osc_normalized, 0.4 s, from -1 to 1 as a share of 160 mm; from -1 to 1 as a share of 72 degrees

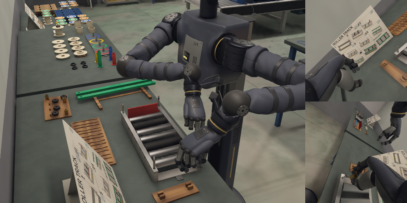R 254 253 164, 0 -1 -100, 42 91 -1, 10, tips 15 34 125, 24 58 126, 6 60 126, -10 42 57, -22 42 52. L 421 461 233, 0 0 -100, -97 26 0, 27, tips 15 -26 125, 24 -68 126, 6 -68 125, -10 -40 66, -21 -39 59. Base. Camera 837 1027 830, -40 -78 -49, -88 47 -2

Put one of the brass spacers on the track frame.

[-0.035, 0.064, -0.043, 0.000, -0.001, 0.030, 1.00, 0.000, 0.000, 0.000, 0.000, 0.000, 0.000, 0.000, 0.000, 0.000, 0.000, 0.000, 0.000, 0.000, 0.000, 0.000, 0.000, 0.002, -0.001, 0.000, 0.000, 0.000, 0.43, 0.000, 0.000, 0.000, 0.000, 0.000, 0.000, 0.000, 0.000, 0.000, 0.000, 0.000, 0.000, 0.000, 0.000, 0.000, 0.000, 0.000, 0.000]
